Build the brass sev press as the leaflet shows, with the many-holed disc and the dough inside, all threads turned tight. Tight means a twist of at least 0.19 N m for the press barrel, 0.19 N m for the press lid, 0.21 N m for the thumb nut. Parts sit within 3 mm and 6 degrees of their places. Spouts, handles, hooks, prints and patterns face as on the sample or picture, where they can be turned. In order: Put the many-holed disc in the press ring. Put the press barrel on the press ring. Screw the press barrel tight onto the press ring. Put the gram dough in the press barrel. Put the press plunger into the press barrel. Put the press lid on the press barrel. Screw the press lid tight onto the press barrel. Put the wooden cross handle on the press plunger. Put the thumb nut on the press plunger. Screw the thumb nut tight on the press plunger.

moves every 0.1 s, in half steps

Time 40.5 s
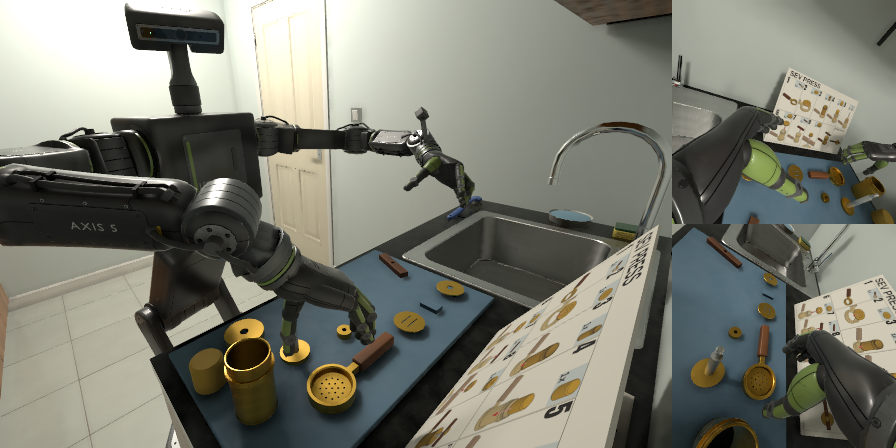C522 R493572334500600499592501540084t515497625i521596625m504596625r488597622l473595607e397516320 L550545408446542427420500560096t515512623i521394624m504394625r487393622l472396602e515531523

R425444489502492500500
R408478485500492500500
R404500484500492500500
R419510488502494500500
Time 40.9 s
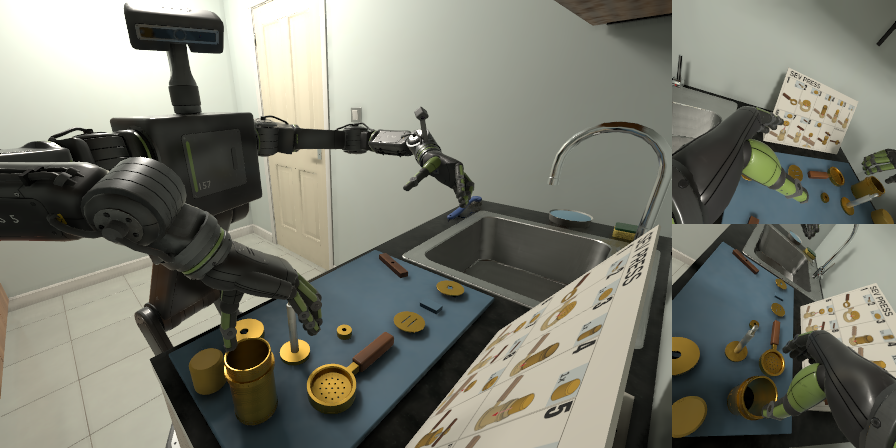C522 R476568331500600499590500545084t515497625i521596625m504596625r488597622l473595607e379516319 L550545408446542427420500560096t515512623i521394624m504394625r487393622l472396602e515531523

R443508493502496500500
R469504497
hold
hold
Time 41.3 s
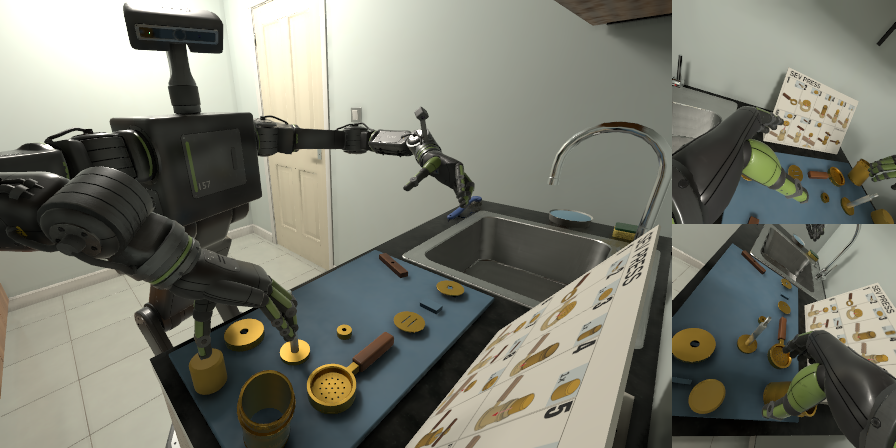C522 R468569330500600500589500546084t515497625i521596625m504596625r488597622l473595607e372518320 L550545408446542427420500560096t515512623i521394624m504394625r487393622l472396602e515531522

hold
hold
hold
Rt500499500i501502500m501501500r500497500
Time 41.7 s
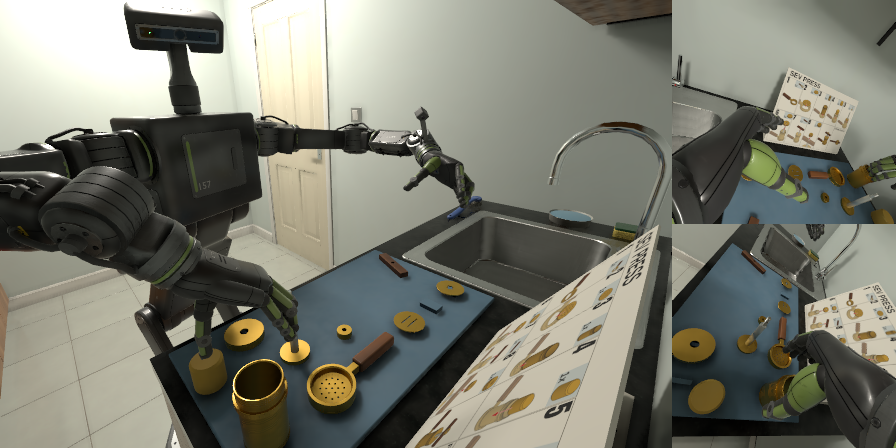C522 R468569330500600500589500546084t515497625i521596625m504596625r488597622l473595607e372518320 L550545408446542427420500560096t515512623i521394624m504394625r487393622l472396602e515531522

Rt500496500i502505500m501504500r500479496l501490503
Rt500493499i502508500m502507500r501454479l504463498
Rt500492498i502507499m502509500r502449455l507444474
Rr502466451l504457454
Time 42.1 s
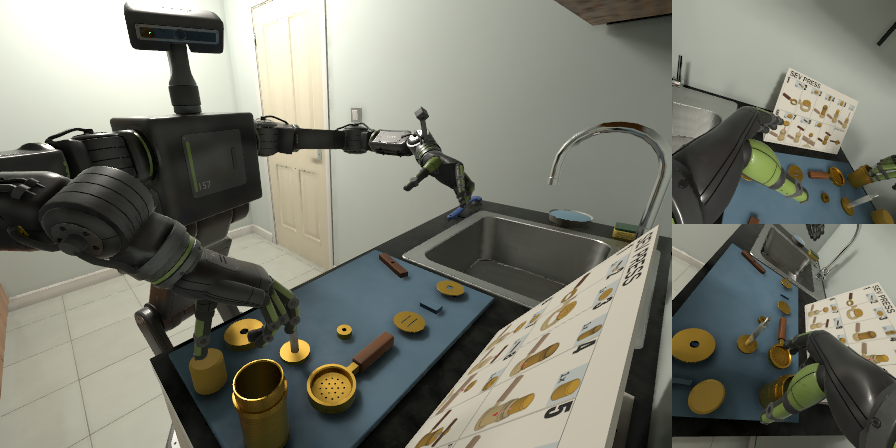C522 R468569330500600500589500546096t515490623i523605624m506604626r489545591l478546596e372518320 L550545408446542427420500560096t515512623i521394624m504394625r487393622l472396602e515531522

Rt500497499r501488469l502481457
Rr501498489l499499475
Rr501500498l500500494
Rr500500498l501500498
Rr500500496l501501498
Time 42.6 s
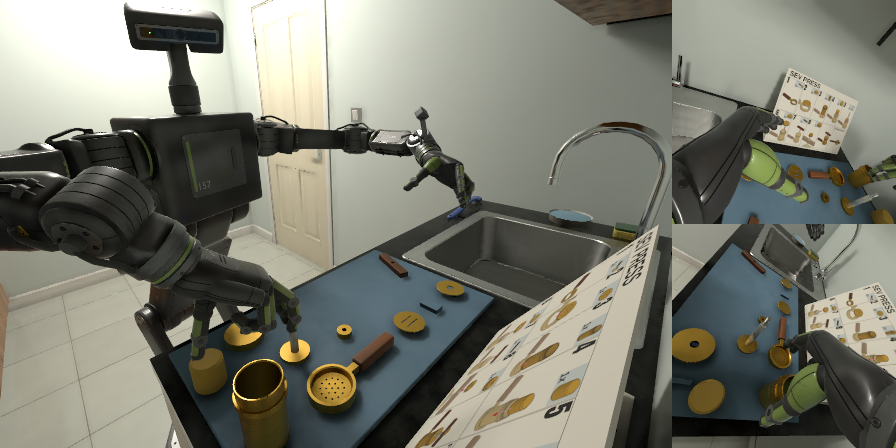C522 R468569330500600500589500546096t515488623i524606624m506606626r490540570l478538562e372518320 L550545408446542427420500560096t515512623i521394624m504394625r487393622l472396602e515531522

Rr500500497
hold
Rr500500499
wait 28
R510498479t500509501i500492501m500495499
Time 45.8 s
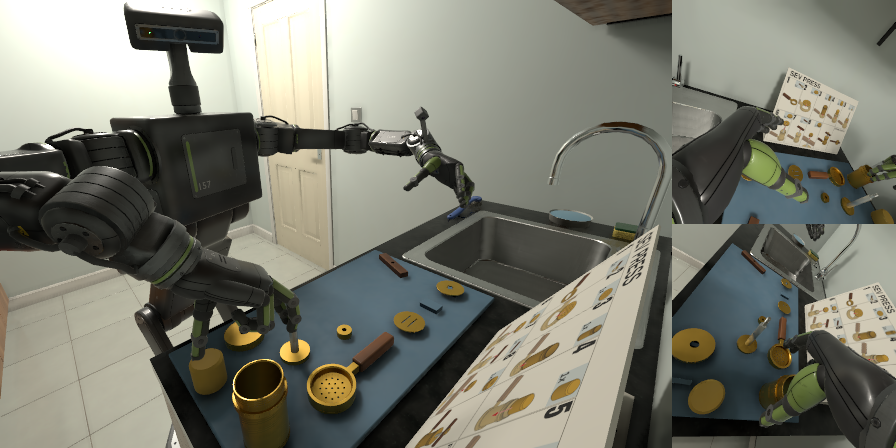C522 R468569330500600500589500546096t515488623i524606624m506606626r490540566l479539560e372518320 L550545408446542427420500560096t515512623i521394624m504394625r487393622l472396602e515531522

R523498458500504500500
R527498448500506500500t500508501i500493501m500495500e536494496
R522498456i500497500m500494500e530494497
R512498474498502500500e522494499
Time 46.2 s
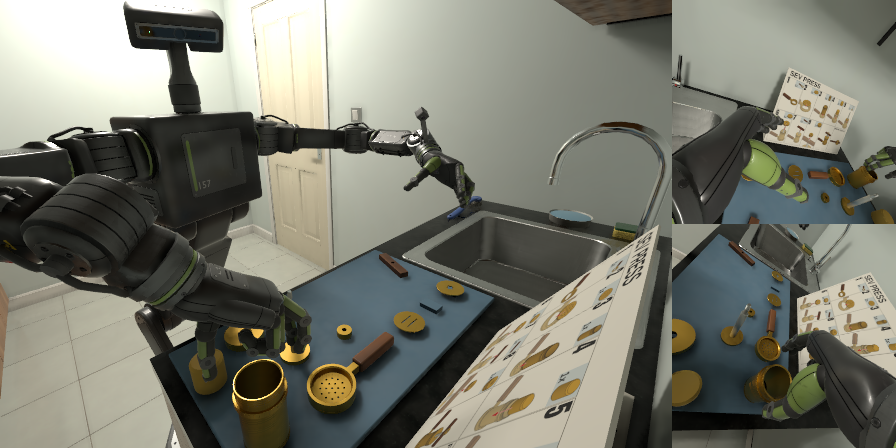C522 R474569320500600500590500544086t515497624i524597626m506600625r490540566l479539560e378517319 L550545408446542427420500560096t515512623i521394624m504394625r487393622l472396602e515531522

R503498493
hold
hold
R498516500
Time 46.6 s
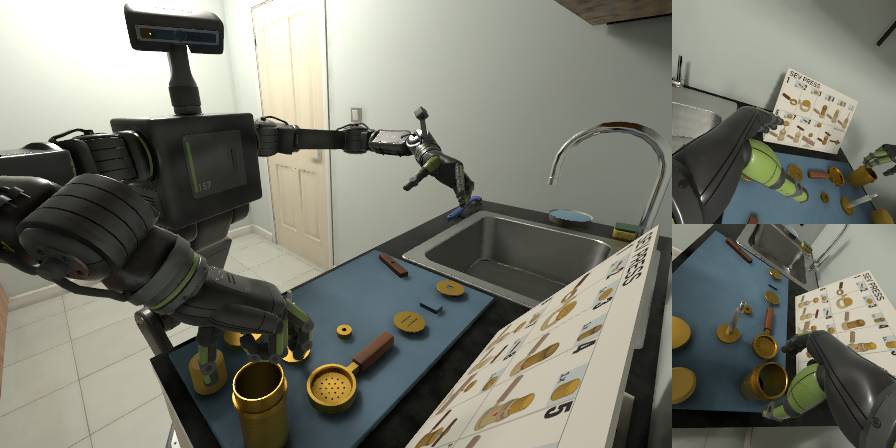C522 R474569319500600500590500543084t515497624i523596625m506597625r490540566l479539560e379517319 L550545408446542427420500560096t515512623i521394624m504394625r487393622l472396602e515531523

R500534500
R500540500
R498536500
R498526500
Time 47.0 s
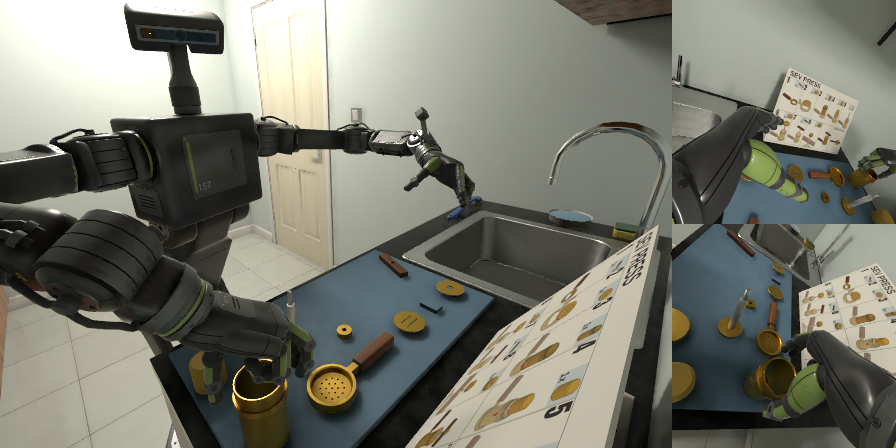C522 R475577319499600500590501543084t515497624i523596625m506597625r490540566l479539560e380520319 L550545408446542427420500560096t515512623i521394624m504394625r487393622l472396602e515531522

R499514502
R499504502
hold
hold
R499500502t500507500i500494500m500493500
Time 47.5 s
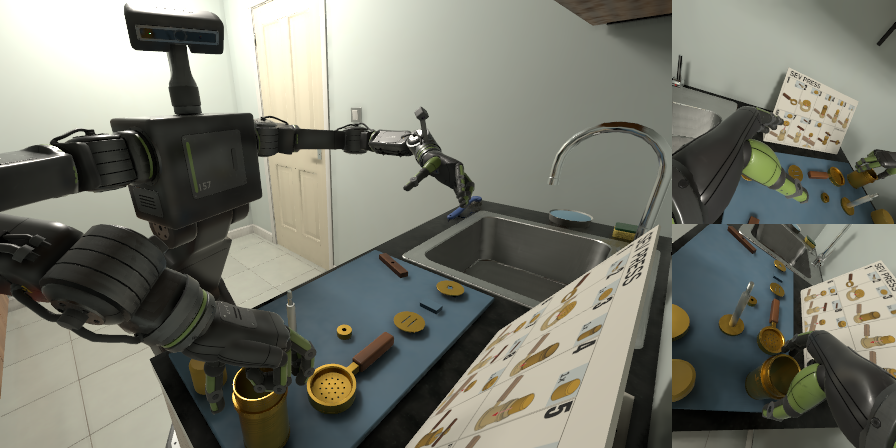C522 R475579319500600500590500543084t515497624i523596625m506597625r490540566l479539560e380520319 L550545408446542427420500560096t515512623i521394624m504394625r487393622l472396602e515531522

Rt500513500i500488500m500487500
Ri500488500m500487500
R497498503t500512500i500488500m500488500
Rt500502500i501500500m500500501
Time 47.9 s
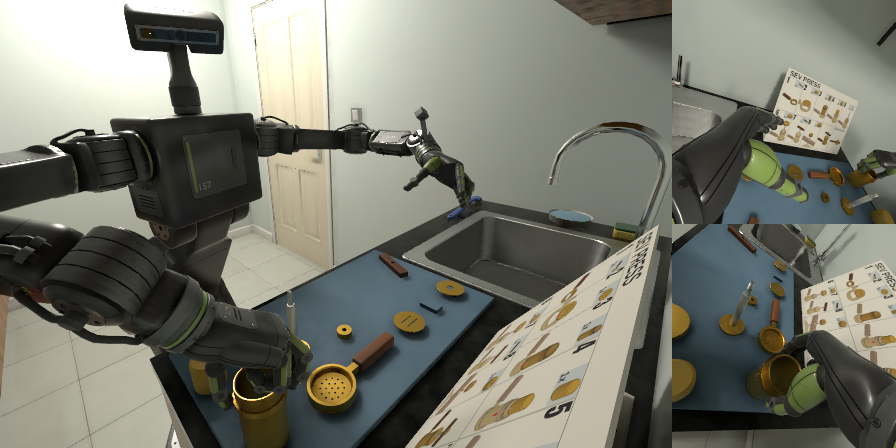C522 R474580319500600500590500543061t515508624i523584625m506584625r490540566l479539560e380520319 L550545408446542427420500560096t515512623i521394624m504394625r487393622l472396602e515531522

Rt501514499i500496500m500496499r500501498l500500498
Rt502527497i499491500m500490498r500500497
Rt502532495i498486499m500486497r500500497l501500497
Rt502530495r500500497
Rt502532493i499482497m500482496r500500497l501501497
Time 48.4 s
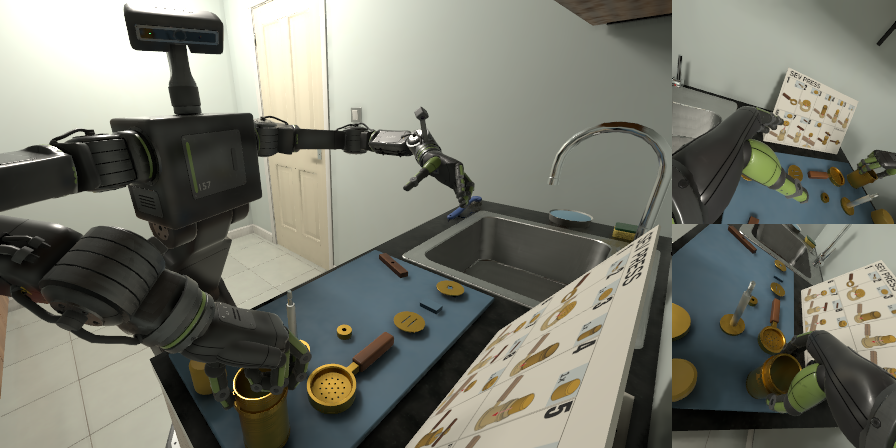C522 R474580319500600500590500543058t515511624i523584626m506584625r490540563l479539557e380520319 L550545408446542427420500560096t515512623i521394624m504394625r487393622l472396602e515531522

Rr500500497
Ri499483498r500500497l500500498
R499492502r500500497l500500498
R498486500
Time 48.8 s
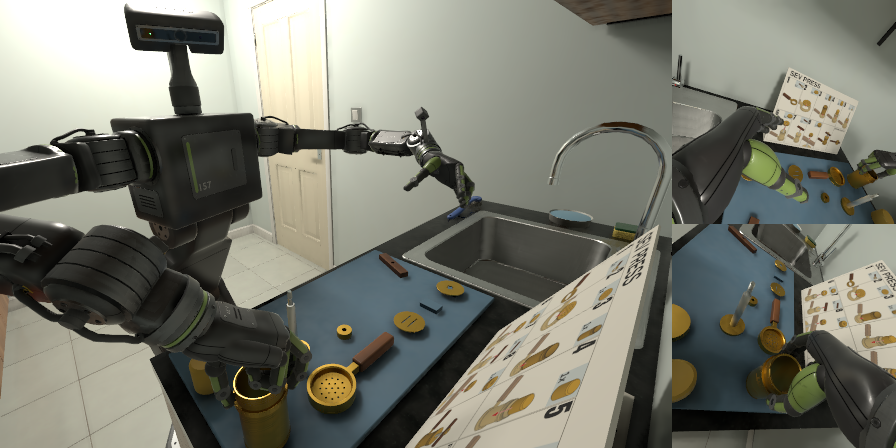C522 R474579319499600500590501543058t516511624i524583625m506584625r490540559l479540554e380520319 L550545408446542427420500560096t515512623i521394624m504394625r487393622l472396602e515531522

R498478500r500501497l500501498
R500470502
R506452509500488500500
R516442515500476498500r499501499l500501499
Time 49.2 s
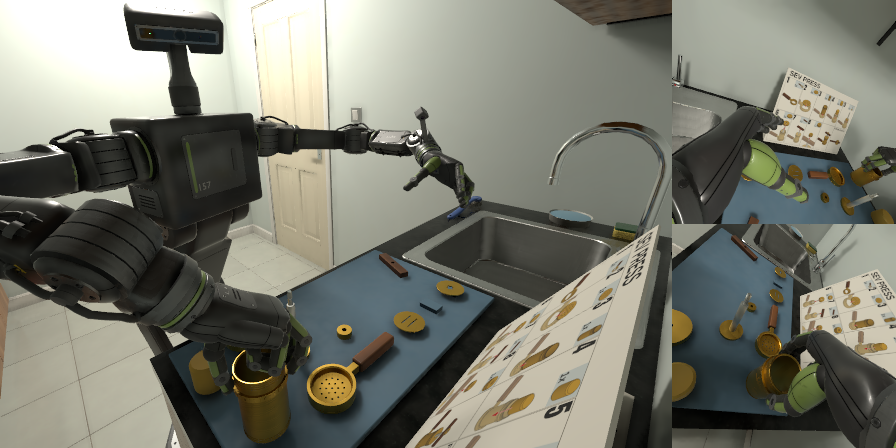C522 R475572320500600500587500548058t516511624i524583625m506584625r490541557l479541552e380519319 L550545408446542427420500560096t515512623i521394624m504394625r487393622l472396602e515531523

R531454526500462498500
R543476535500452500500e579490502
R550494540500446500500r500502499e594496507
R552504539500446500500e602502513
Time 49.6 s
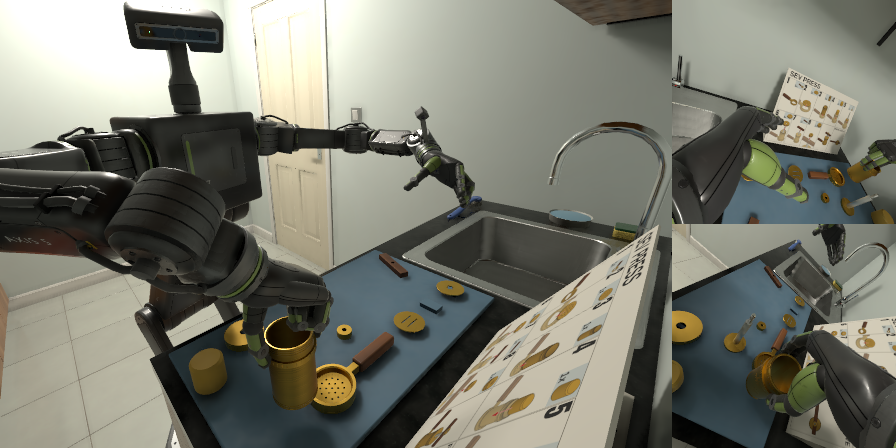C522 R483568326500600500569500573058t516511624i524583625m506584625r490542556l478542551e395517320 L550545408446542427420500560096t515512623i521394624m504394625r487393622l472396602e515531522

R551514541500448500500
R548512540500450500500
R536510533500458500500
R526506523500470500500
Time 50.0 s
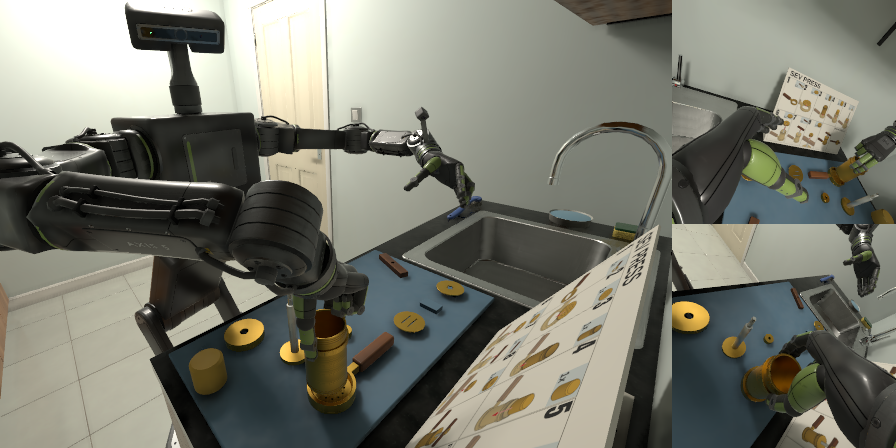C522 R495572334500600500536500593058t516511624i524583625m506584625r490543556l478542551e414520324 L550545408446542427420500560096t515512623i521394624m504394625r487393622l472396602e515531523

R511502512500484498500
R501498504
hold
hold
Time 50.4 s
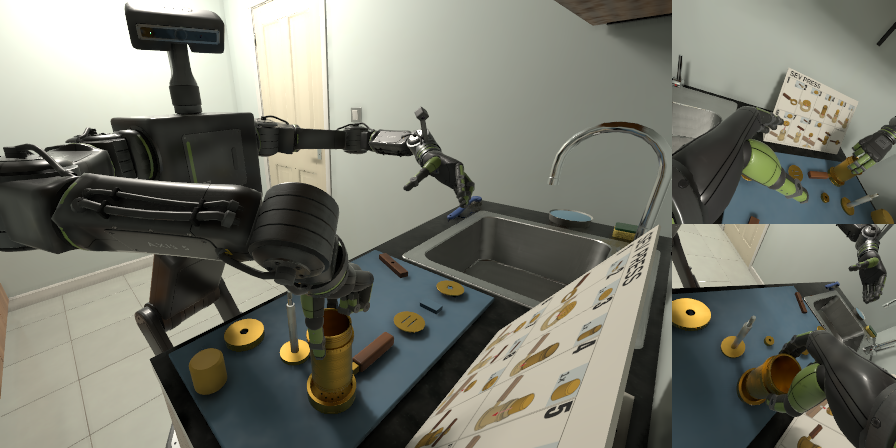C522 R496572335500600500531500595058t516511624i524583625m506584625r490543556l478542551e418521326 L550545408446542427420500560096t515512623i521394624m504394625r487393622l472396602e515531523

hold
hold
R498500499500500502500
R497506497501500504500
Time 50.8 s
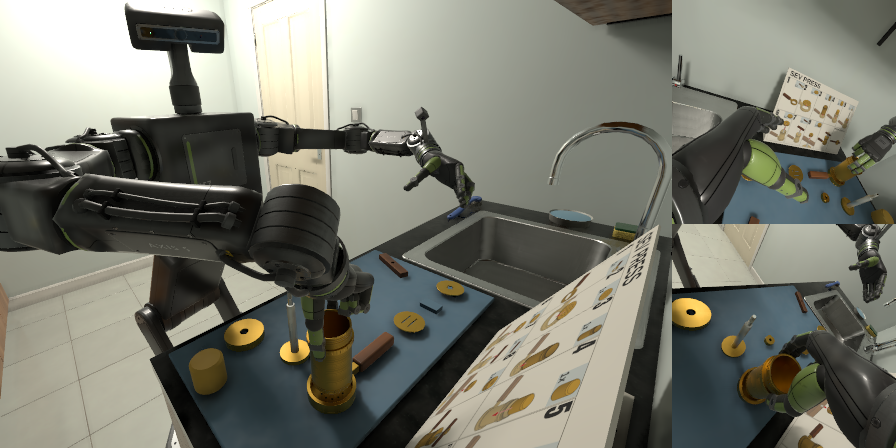C522 R496573335499600500532500595058t516511624i524583625m506584625r490543556l478542551e418521326 L550545408446542427420500560096t515512623i521394624m504394625r487393622l472396602e515531523

R497510497
R496510501
R496508501
R496506501
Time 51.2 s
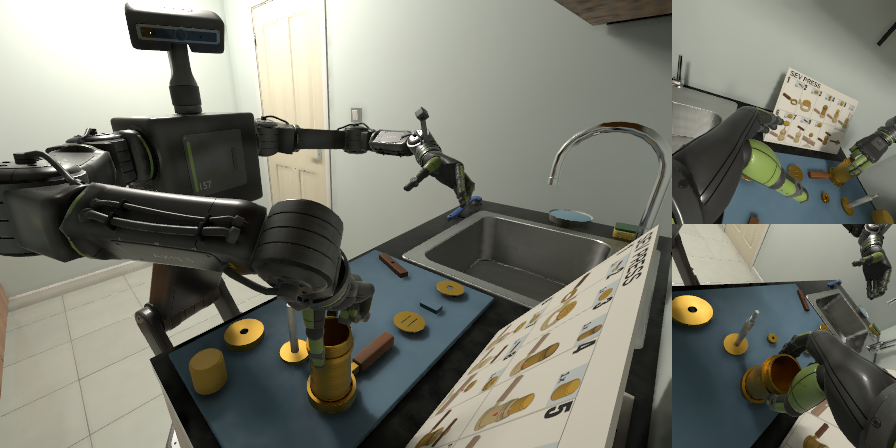C522 R496576334498600501532500595058t516511624i524583625m506584625r490543556l478542551e419522327 L550545408446542427420500560096t515512623i521394624m504394625r487393622l472396602e515531523

R498506500
R499506502
hold
hold
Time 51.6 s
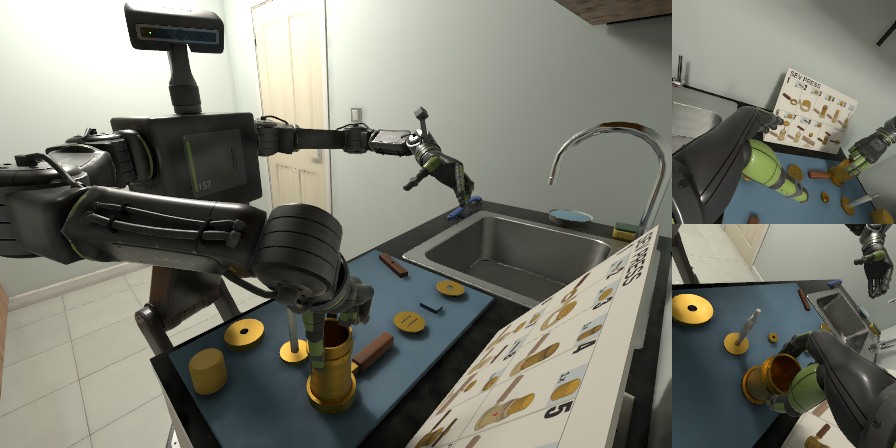C522 R495577334499600500532500595058t516511624i525583625m507584625r490543556l478542551e419523327 L550545408446542427420500560096t515512623i521394624m504394625r487393622l472396602e515531523

hold
R498502499500518500500
R498502499500540500500e464492486
R496502499498568500500
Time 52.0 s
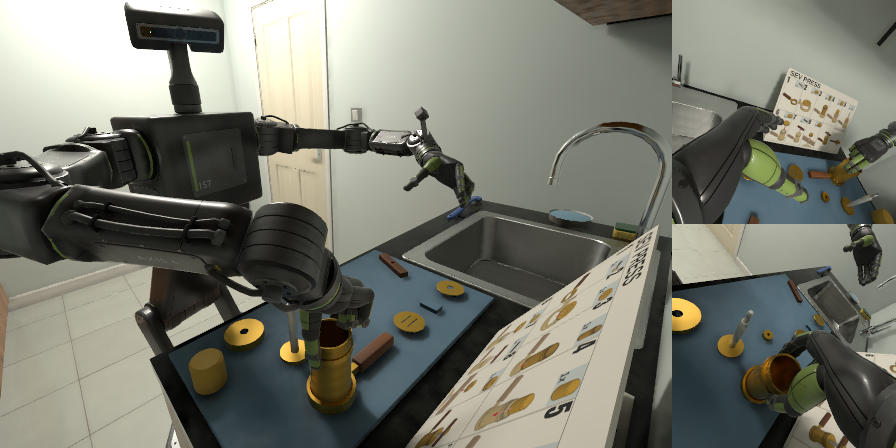C522 R496577334498600500549501587058t516511624i525583625m507584625r490543556l478542551e415522325 L550545408446542427420500560096t515512623i521394624m504394625r487393622l472396602e515531522

R496502499500588500500
R494502499500594500500e426476480
R496502499500592500500e446460490
R496502501500582500500e465450498
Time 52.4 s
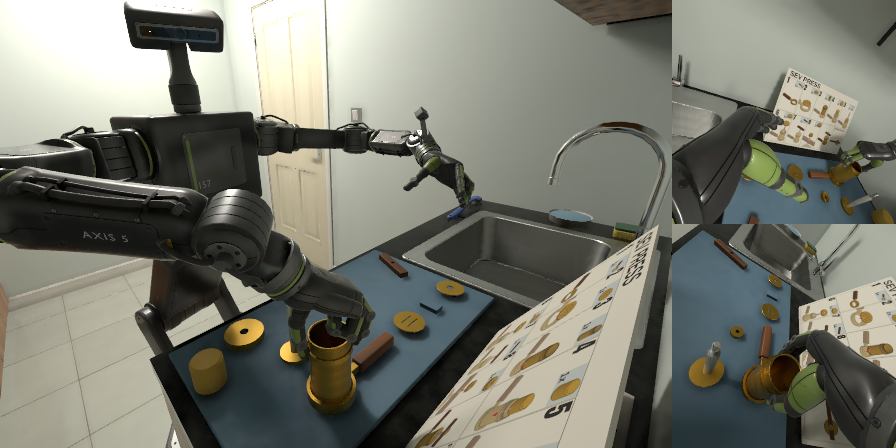C522 R495577334499600501593501537058t516511624i525583625m507584625r490543556l478542551e400516321 L550545408446542427420500560096t515512623i521394624m504394625r487393622l472396602e515531523

R496502501502570500500
R496502501500564500500
R494502501500564500500e503472505
R494504501500564502500e504498501
